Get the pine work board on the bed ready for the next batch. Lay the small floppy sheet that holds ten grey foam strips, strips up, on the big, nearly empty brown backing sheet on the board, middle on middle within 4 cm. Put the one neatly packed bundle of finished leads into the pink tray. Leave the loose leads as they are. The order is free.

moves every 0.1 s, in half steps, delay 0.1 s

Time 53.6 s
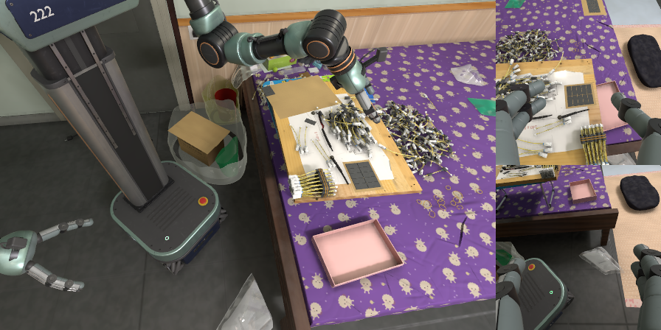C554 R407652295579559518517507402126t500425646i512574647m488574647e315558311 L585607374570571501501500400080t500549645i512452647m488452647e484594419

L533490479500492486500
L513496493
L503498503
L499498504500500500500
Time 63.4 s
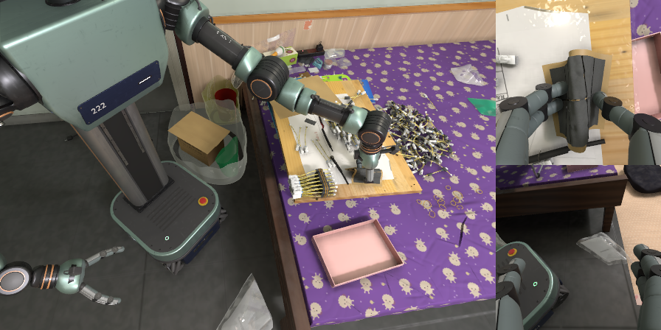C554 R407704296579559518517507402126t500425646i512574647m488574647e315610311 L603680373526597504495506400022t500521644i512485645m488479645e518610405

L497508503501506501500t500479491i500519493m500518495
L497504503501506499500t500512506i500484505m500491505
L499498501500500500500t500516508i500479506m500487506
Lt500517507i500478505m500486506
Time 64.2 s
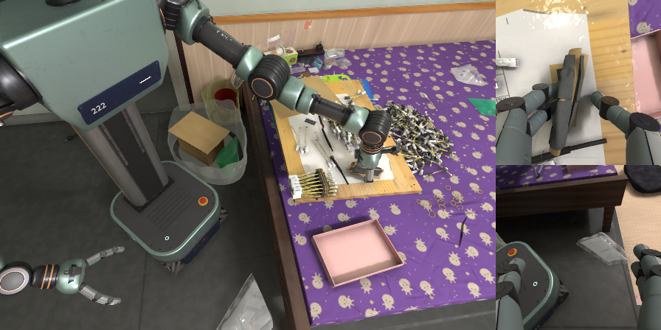C554 R407704296579559518517507402126t500425646i512574647m488574647e315610311 L603679373526597504493506400030t500524646i512477647m488476648e518609405

Lm500497501
L496506504497500500500t500502500m500498500
L496504504493500502500t500501500m500499500
L497504509490500502500t500498500
L499504510t500497499m500500501
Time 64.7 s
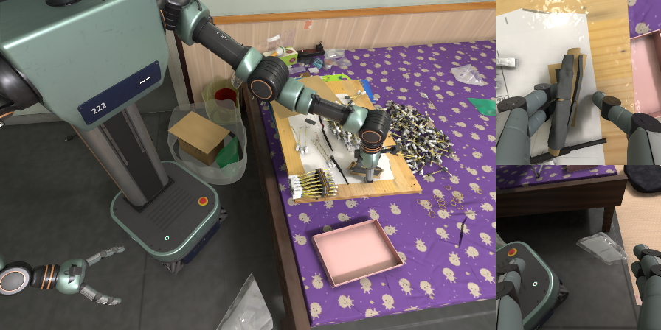C554 R407704296579559518517507402126t500425646i512574647m488574647e315610311 L603679373525597501493503400032t500526646i512479647m488475647e518612407

L496506513t500497499m500501500
L498506514
L498504514
L498504517m500498501
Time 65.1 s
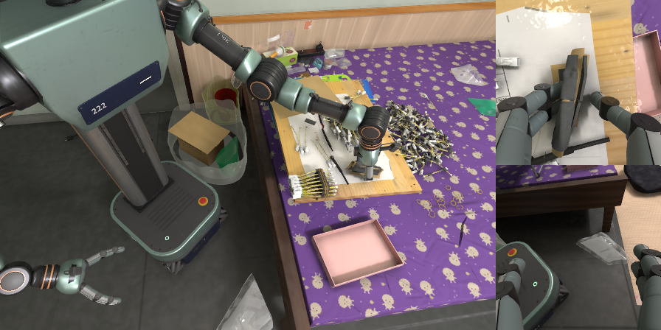C554 R407704296579559518517507402126t500425646i512574647m488574647e315610311 L603679374525597500493501400027t500523645i512479647m488479646e517614409

L498504514
hold
Lm500496502
hold
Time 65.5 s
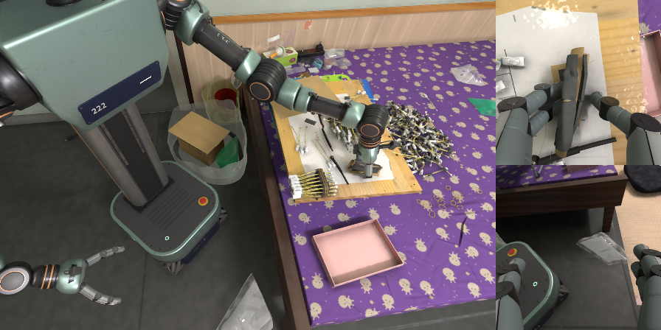C554 R407704296579559518517507402126t500425646i512574647m488574647e315610311 L603679376525597500493501400026t500523645i512479647m488480646e517615410

L499498501
L500496503
L499494504m500496501
hold
L497498503
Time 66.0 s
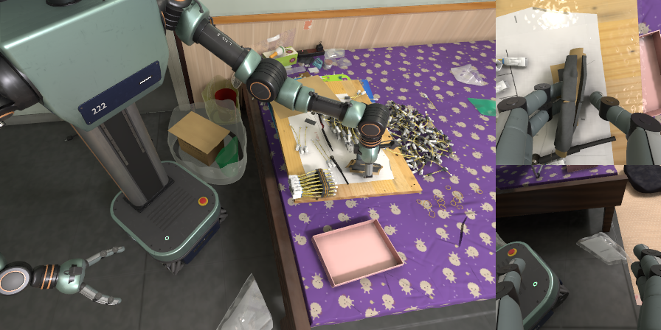C554 R407704296579559518517507402126t500425646i512574647m488574647e315610311 L603678376525597500493502400027t500523645i512479647m488478647e517616411

Lm500501500
Lm500502499
hold
hold
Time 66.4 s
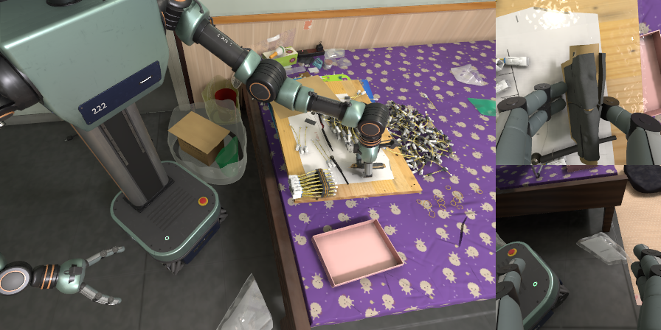C554 R407704296579559518517507402126t500425646i512574647m488574647e315610311 L603678376525597500493501400027t500523645i512479647m488478647e517616411

Lm500501500
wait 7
L501488501
L503478503
L503470503
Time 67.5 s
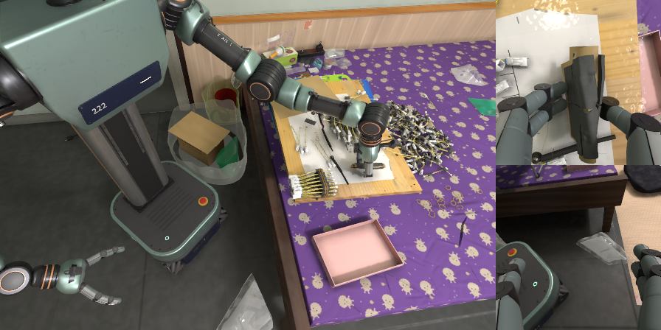C554 R407704296579559518517507402126t500425646i512574647m488574647e315610311 L604676376525597500493501400027t500523645i512479647m488479647e517616411

L503470503
L504472504
L504476504
L502486504
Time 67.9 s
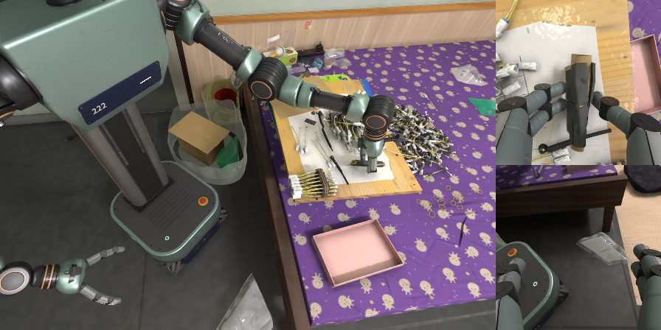C554 R407704296579559518517507402126t500425646i512574647m488574647e315610311 L604672377525597500493501400027t500523645i512479647m488479647e518615411

hold
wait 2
Lt500492500i500505500m500505500
Lt500490500
Lt500495500i500505500m500505500
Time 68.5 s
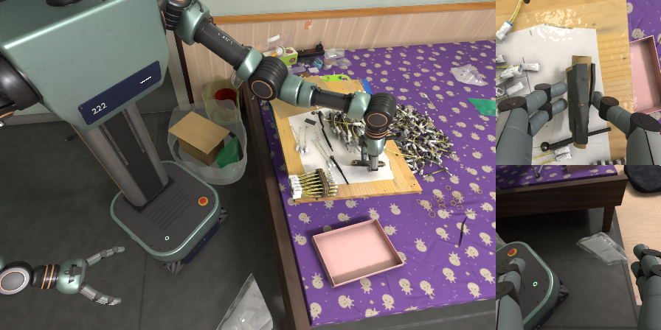C554 R407704296579559518517507402126t500425646i512574647m488574647e315610311 L605671377525597500493501400021t500519645i512481647m488481647e518614411

Lt500496500i500505500m500505500
Li500505500m500505500
Lt500497499i500502499m500503499
Lt500490496i500507497m500508497
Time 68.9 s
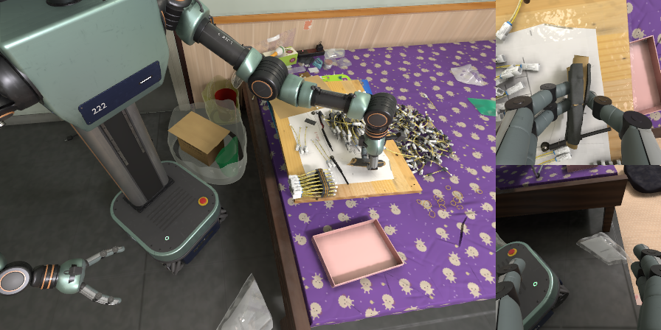C554 R407704296579559518517507402126t500425646i512574647m488574647e315610311 L605671377525597500493501400011t500514646i512486647m488486647e518614411

Lt500497499i500503499m500503499
Lt500493497i500506498m500506498
Lt500490496i500510497m500509497
Li500509497
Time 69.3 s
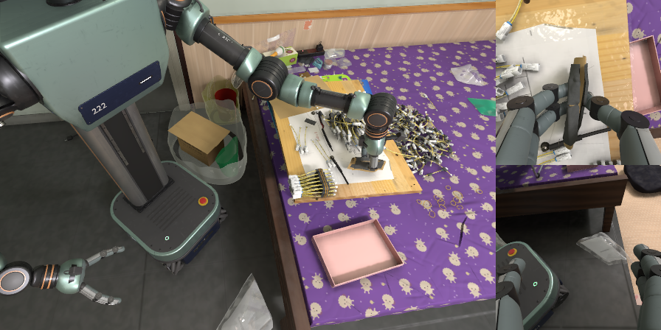C554 R407704296579559518517507402126t500425646i512574647m488574647e315610311 L605671377525597500493501400004t500510644i512488646m488489646e518614411

Lt500503502i500500501m500499501
Lt500504502m500498501
Lt500505502
hold
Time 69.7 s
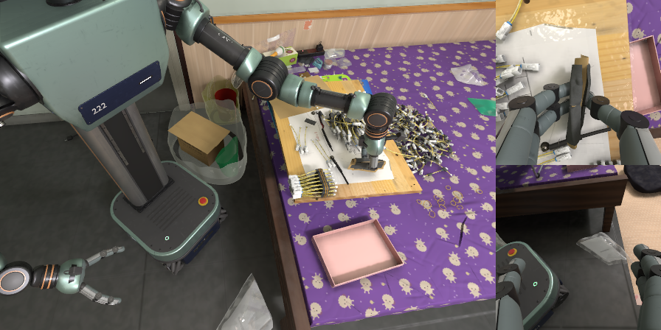C554 R407704296579559518517507402126t500425646i512574647m488574647e315610311 L605671377525597500493501400008t500513646i512488647m488488647e518614411

hold
L497498500500502500500t500499500
L497502497500510500500
L498506493500516500500t500498499
L498506493500520500500
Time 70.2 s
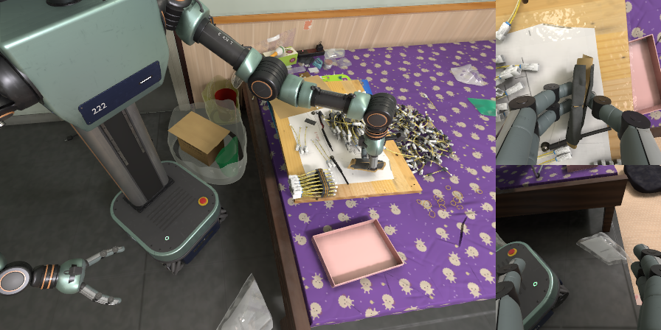C554 R407704296579559518517507402126t500425646i512574647m488574647e315610311 L604671377525597499490502400009t500514646i512488647m488488647e518615411

L497504492500522500500
L498506493500522500500
L498506493500518500500
L498502496500512500500
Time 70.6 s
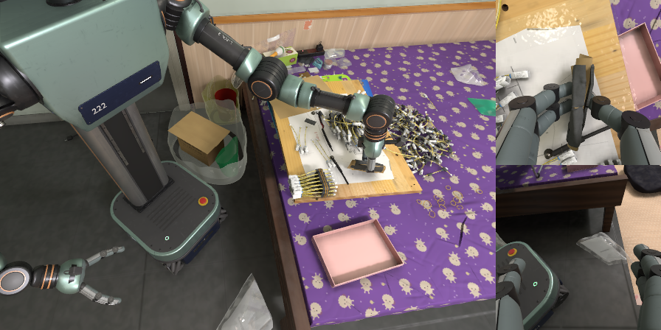C554 R407704296579559518517507402126t500425646i512574647m488574647e315610311 L604673375525597495474502403007t500513645i512488647m488488647e518614411

hold
hold
hold
Lt500495500i500505500m500505500
hold
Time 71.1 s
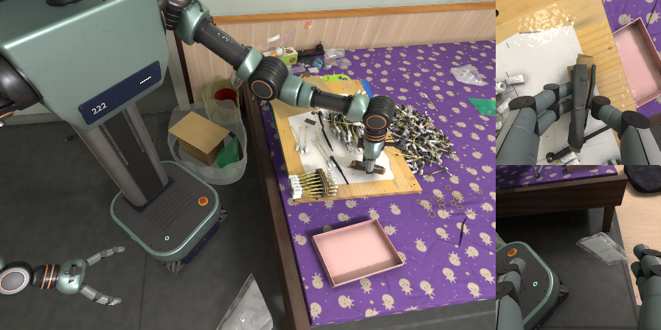C554 R407704296579559518517507402126t500425646i512574647m488574647e315610311 L604673374524597494470502404007t500513645i512488647m488488647e518614411

Lt500495500i500505500m500506500
Lt500494500i500506500m500506500
Li500507499m500507499
Lt500499499i500508499m500508499
Lt500494498i500506498m500506498
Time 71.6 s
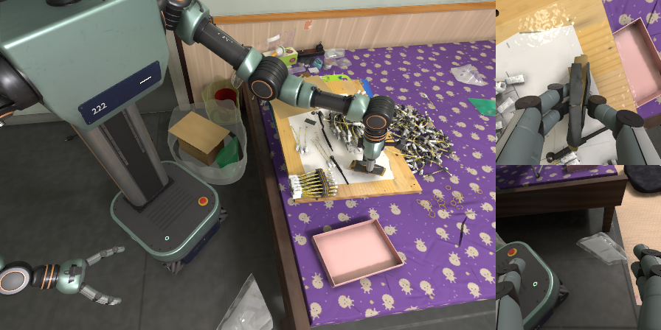C554 R407704296579559518517507402126t500425646i512574647m488574647e315610311 L604673374524597495471502404001t500510647i512492649m488492648e518614411

Lt500492497i500506497m500506497
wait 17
L499502501500508500500
L500506500500518500500
L500510500500520500500
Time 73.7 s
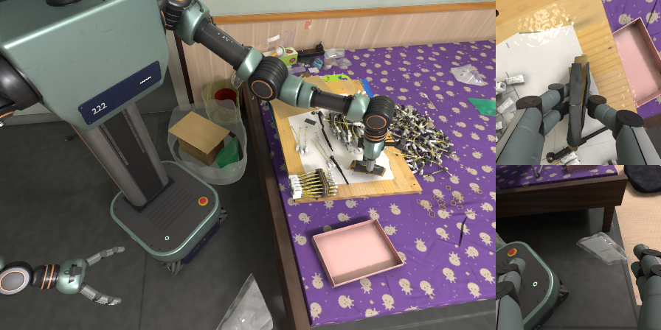C554 R407704296579559518517507402126t500425646i512574647m488574647e315610311 L604673374524597494467502406001t500510647i512492648m488492648e518614411

L500508500499516499500
L499506501499510499500
L499504501500504500500
hold
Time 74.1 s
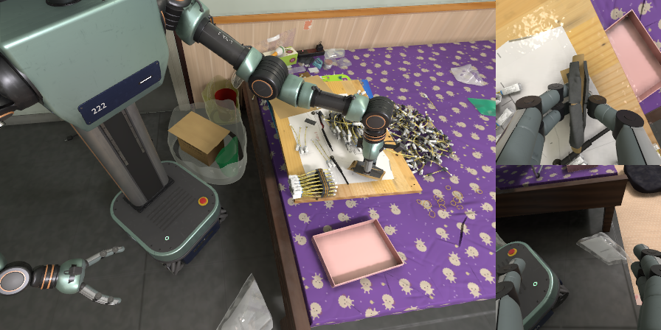C554 R407704296579559518517507402126t500425646i512574647m488574647e315610311 L604675373524597491458502409000t500510647i512491648m488493648e518614412

L499502501
hold
L499504507
L502504513
